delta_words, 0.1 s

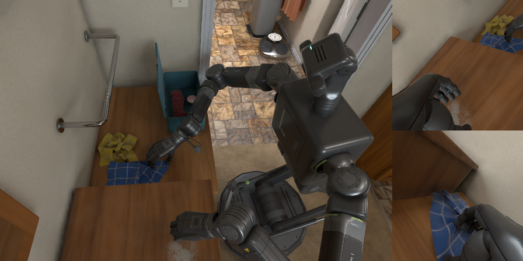R -125 995 560, -28 95 -16, -82 -32 -48, 55, tips 15 12 124, 21 81 125, 4 82 125, -13 82 121, -28 84 109. L 15 798 228, 0 100 0, 97 0 -23, 55, tips 15 -12 124, 21 -82 125, 4 -82 125, -12 -82 121, -27 -84 109. Base. Camera 1021, 3 80 60, 100 -3 0

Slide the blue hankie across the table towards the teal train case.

R right 19 down 5 away 5 tipaway 2 ccw 2 tipright 3 open 5t501495500i500500500m500500500r500500500l500500500 L right 0 close 1t500500500i500499500r500500500l500500500 B500500500
